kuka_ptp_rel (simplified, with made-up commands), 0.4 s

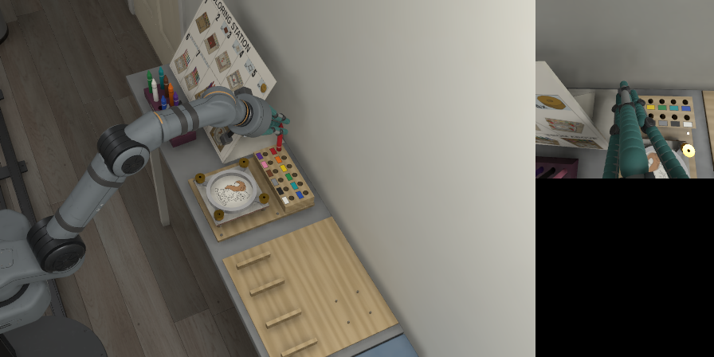R joints 10 -20 37 61 -4 44 -52, 842 101 987, 67 19 -72, 58 -74 34, 17. Torso joints 611. Base. Camera 299 -895 2295, 27 53 -81, 91 -41 4

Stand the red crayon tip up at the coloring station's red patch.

PTP_REL {A1 0.47, A2 -0.64, A3 0.28, A4 1.67, A5 0.79, A6 -2.29, A7 0.48}
GRIP(10.9)
